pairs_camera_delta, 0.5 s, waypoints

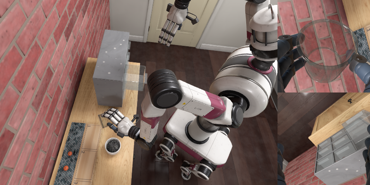R 163 -285 849, -9 54 84, -59 65 -49, 126, tips 0 -75 145, 23 74 147, 0 74 147, -23 74 147. L -154 134 882, -83 -32 46, 4 79 61, 64, tips 0 43 145, 23 -36 146, 0 -38 147, -23 -38 147. Camera 1040, 9 -54 -84

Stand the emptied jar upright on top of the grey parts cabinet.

R: position x=+0 y=+0 z=+0 | L: position x=+4 y=-101 z=-35 rotation rx=+24.9 ry=+11.7 rz=-17.3 grip=-15 thumb thumb_x=+0 thumb_y=-36 thumb_z=-10 index index_x=+0 index_y=+19 index_z=-4 middle middle_x=+0 middle_y=+22 middle_z=-4 ring ring_x=+0 ring_y=+22 ring_z=-4
